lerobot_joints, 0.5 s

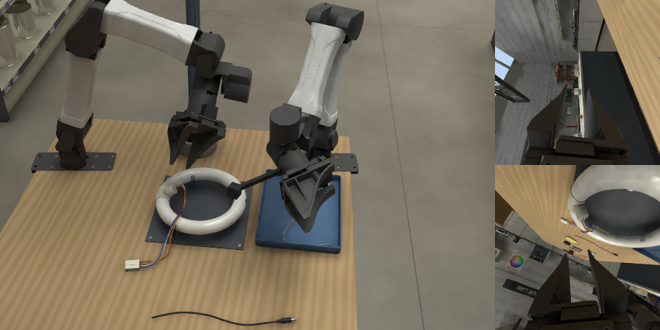R joints 81 17 91 77 142 55, 217 -17 134, 77 -18 -61, -23 82 -53, 36. L joints 26 -14 154 -47 140 83, 442 225 189, 91 40 -5, -11 15 -98, 36. Camera 1159 112 933, -76 1 -65, 1 100 1
{"right_j1.pos": 81.2, "right_j2.pos": 17.0, "right_j3.pos": 91.2, "right_j4.pos": 77.3, "right_j5.pos": 141.9, "right_j6.pos": 55.3, "right_grip.pos": 48, "left_j1.pos": 26.4, "left_j2.pos": -13.6, "left_j3.pos": 154.3, "left_j4.pos": -46.6, "left_j5.pos": 140.0, "left_j6.pos": 82.7, "left_grip.pos": 48}

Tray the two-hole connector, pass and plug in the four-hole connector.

{"right_j1.pos": 80.0, "right_j2.pos": 14.4, "right_j3.pos": 90.0, "right_j4.pos": 77.0, "right_j5.pos": 141.2, "right_j6.pos": 54.7, "right_grip.pos": 48, "left_j1.pos": 26.4, "left_j2.pos": -13.6, "left_j3.pos": 154.3, "left_j4.pos": -46.6, "left_j5.pos": 140.0, "left_j6.pos": 82.7, "left_grip.pos": 48}
